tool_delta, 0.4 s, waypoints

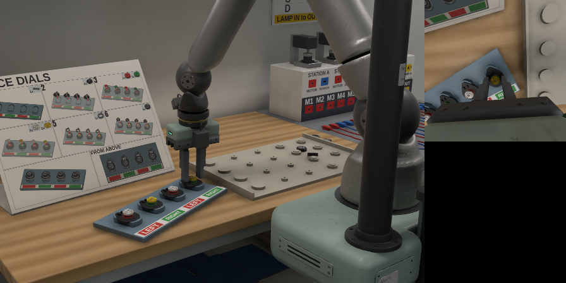R -46 462 1252, -2 100 4, 85 0 52, 27. Base. Camera 507, 0 29 96, 100 0 0

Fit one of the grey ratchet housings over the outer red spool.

R500501497500500500502 B500500500
